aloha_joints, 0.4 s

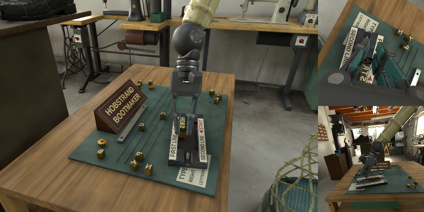R joints 125 -2 42 101 -11 -21 118, 642 253 90, -6 49 -87, 99 13 0, 17. Torso joints 498. Base. Camera 584 729 432, 22 -84 -50, -97 -25 0
[2.184, -0.037, 0.733, 1.771, -0.195, -0.369, 2.065, 0.15, 0.498, 0.000, 0.000, 0.000]

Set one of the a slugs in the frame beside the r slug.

[2.160, -0.046, 0.719, 1.768, -0.194, -0.344, 2.054, 0.10, 0.498, 0.000, 0.000, 0.000]
